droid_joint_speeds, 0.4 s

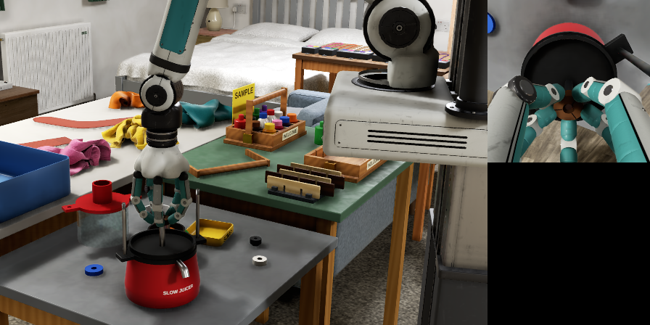R joints -1 43 120 0 16 -132, 487 6 169, 1 0 -100, -69 73 -1, 26, tips 0 -20 146, 19 -6 146, 13 16 146, -13 17 146, -20 -6 147. Torso joints 839. Base. Camera 100 1291 712, 16 -94 -31, -98 -18 3

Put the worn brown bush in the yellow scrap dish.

[0.00, -0.08, 0.03, 0.00, 0.06, 0.00, 0.93, 0.000, 0.000, 0.000, 0.000, 0.000, 0.000, -0.002, 0.002, 0.002, 0.000, 0.000, 0.000, 0.000, 0.000, 0.000, 0.000, 0.000, 0.000, 0.000]
